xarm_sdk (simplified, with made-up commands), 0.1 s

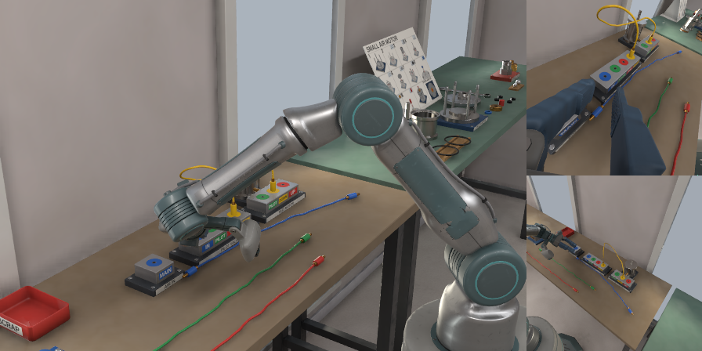R 614 -13 968, 14 -82 -55, -99 -13 -6, 32. Camera 169 1268 1664, 21 -90 -39, -97 -23 0
arm.set_servo_cartesian([613.8, -12.6, 967.9, -173.5, -56.2, -88.0])
arm.set_gripper_position(301)

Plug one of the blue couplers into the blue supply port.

arm.set_servo_cartesian([619.9, -17.7, 964.9, -178.1, -43.3, -96.4])
